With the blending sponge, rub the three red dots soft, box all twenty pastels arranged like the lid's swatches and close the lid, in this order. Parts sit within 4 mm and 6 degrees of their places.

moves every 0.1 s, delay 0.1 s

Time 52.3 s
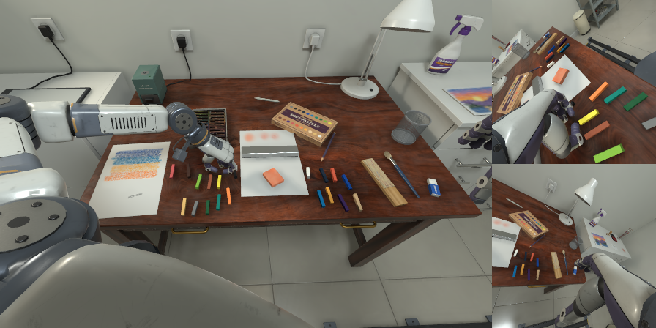C551 R582561300500600500548500588096t515488623i521606624m504606625r487607622l472604602e631531223 L477638353489599501401489505006t517468606i518438608m506457574r490460566l479461560e389561322

L499511488
L500509493
hold
hold
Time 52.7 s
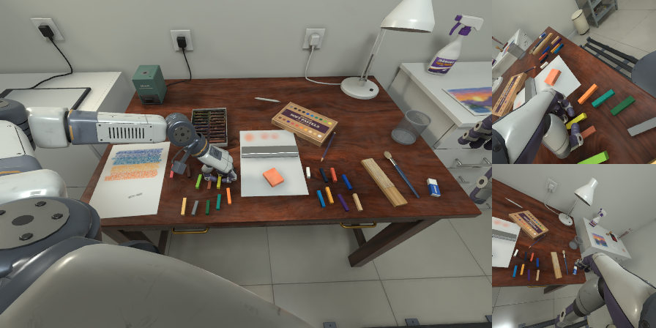C551 R582561300500600500548500588096t515488623i521606624m504606625r487607622l472604602e631531223 L476642348489599501401489505006t517468606i518438608m506457574r490460566l479461560e388562321

hold
Lt500495500i500505500
hold
Li500505500
Li501506500
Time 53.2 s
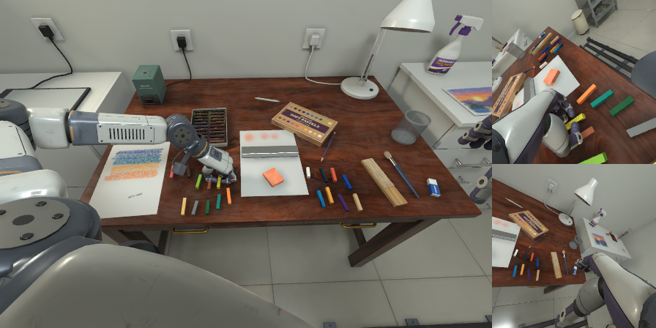C551 R582561300500600500548500588096t515488623i521606624m504606625r487607622l472604602e631531223 L476643348489599501401489505001t517465606i518441608m506457574r490460566l479461560e388562321

hold
Lt500502499i500502498
L499499500t500499498i500502497m500500497r500500497l500500497
L499492500l501500497
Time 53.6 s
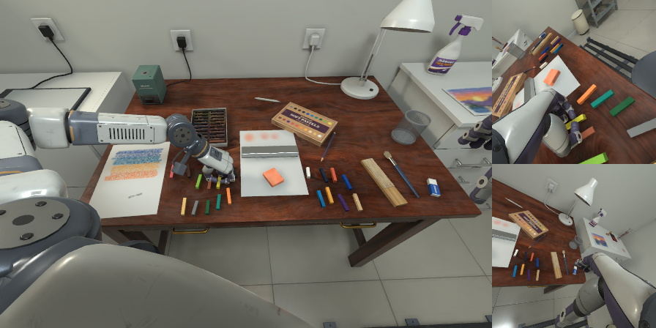C551 R582561300500600500548500588096t515488623i521606624m504606625r487607622l472604602e631531223 L476642348489599501401489505000t517465607i519445608m506457574r490460566l479461560e388562321

L499481503500498500500t501496498i501503499m500500497r500500497
L496471516501490499500m500500497r500500497l501499498
L490467532501481499500m500500497l500500498
L485475551501471499500i500503499m500500497r500499497l500500498
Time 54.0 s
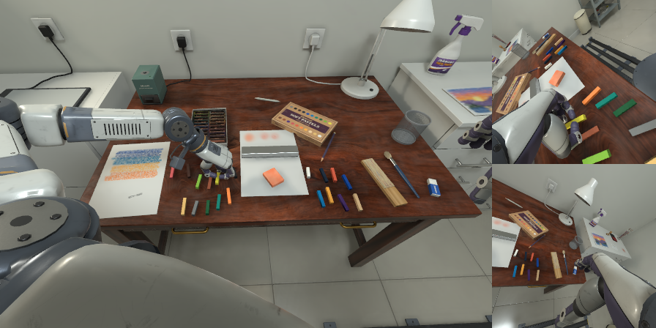C551 R582561300500600500548500588096t515488623i521606624m504606625r487607622l472604602e631531223 L475636350490599501401490500000t518465606i519445608m506456570r490460562l479461557e387560319

L482489562501465498500m500500497l500499498
L480498568502461498500
L480500568502461498500
L480500568503461499500e512503513
